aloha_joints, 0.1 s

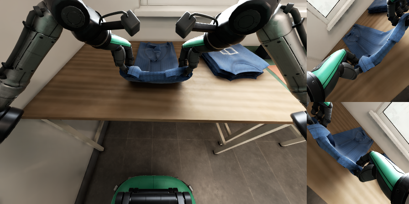R joints 77 42 -41 124 54 -100 45, 517 -114 922, 1 0 -100, 97 24 1, 5, tips 17 41 122, 21 61 126, 4 61 125, -13 56 122, -27 57 109. L joints 79 39 -44 121 54 -100 43, 527 97 921, 0 0 -100, -96 27 1, 3, tips 17 -43 122, 22 -61 125, 4 -61 125, -12 -56 122, -27 -57 109. Torso joints 126. Base. Head 0 36. Camera 210 0 1148, 60 0 -80, 0 -100 0
[1.381, 0.677, -0.760, 2.106, 0.943, -1.743, 0.758, 0.03, 0.017, -0.043, 0.122, 0.022, -0.061, 0.125, 0.004, -0.061, 0.125, -0.012, -0.056, 0.122, -0.027, -0.057, 0.109, 1.342, 0.731, -0.717, 2.165, 0.947, -1.753, 0.787, 0.05, 0.017, 0.041, 0.122, 0.021, 0.061, 0.126, 0.004, 0.061, 0.125, -0.013, 0.056, 0.122, -0.027, 0.057, 0.109, 0.126, 0.000, 0.000, 0.000, 0.001, 0.628]

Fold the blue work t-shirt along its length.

[1.437, 0.637, -0.758, 2.016, 0.952, -1.751, 0.714, 0.00, 0.019, -0.065, 0.111, 0.020, -0.044, 0.119, 0.005, -0.053, 0.122, -0.012, -0.056, 0.122, -0.027, -0.057, 0.109, 1.403, 0.690, -0.716, 2.075, 0.958, -1.765, 0.742, 0.00, 0.019, 0.064, 0.111, 0.020, 0.043, 0.119, 0.004, 0.055, 0.122, -0.013, 0.055, 0.121, -0.027, 0.057, 0.109, 0.126, 0.000, 0.000, 0.000, -0.002, 0.628]
